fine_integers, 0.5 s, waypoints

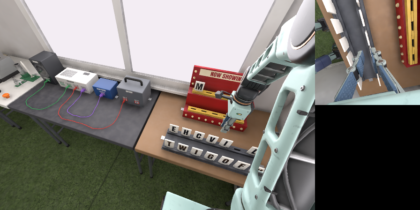R 451 -19 195, 1 0 -100, 100 1 1, 20. Base. Camera -5 161 751, 64 22 -74, 32 -95 0
45054,-1871,19462,22095,22214,115,2000,0,0,0

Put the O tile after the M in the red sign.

35971,-7396,11874,22120,22215,14,2000,-9,16,1
